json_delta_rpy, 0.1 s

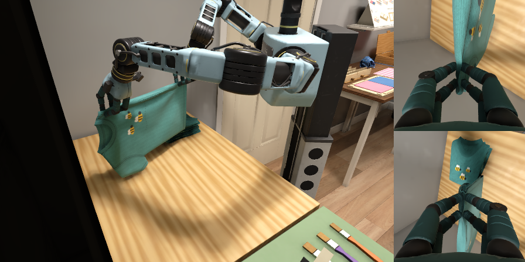R 445 -28 310, 41 -26 -88, -73 48 -48, 1, tips 19 0 130, 19 17 130, -19 14 130, -19 -2 130. L 635 265 309, 47 -20 -86, -73 47 -50, 0, tips 18 7 131, 19 -10 131, -19 -7 132, -19 9 132. Base. Camera 323 979 651, 5 -87 -50, -100 -5 0

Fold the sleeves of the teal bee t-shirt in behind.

{"right": {"position": {"x": -5.3, "y": 3.7, "z": -5.3}, "rotation": {"roll": 0.2, "pitch": 0.4, "yaw": 0.2}, "grip": 0.00}, "left": {"position": {"x": -6.8, "y": 3.4, "z": -6.0}}}
